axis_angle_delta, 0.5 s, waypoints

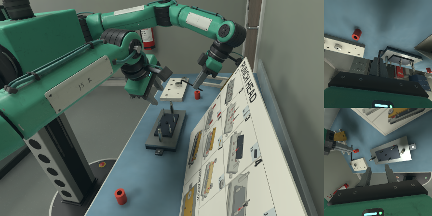R 519 -86 167, 11 51 -86, -19 -83 -52, 40. L 615 92 108, -56 -9 -83, 16 -99 1, 4. Base. Camera 708 -582 454, -29 79 -54, 96 26 -13

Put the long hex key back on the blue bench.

right position: -2.1 -13.0 -2.9; rotation: -0.92 0.15 0.37 17.9
left position: 4.3 -0.2 -1.2; rotation: -0.05 -0.19 -0.98 51.5; gripper: 0.0
base: 0.0 0.0 0.0
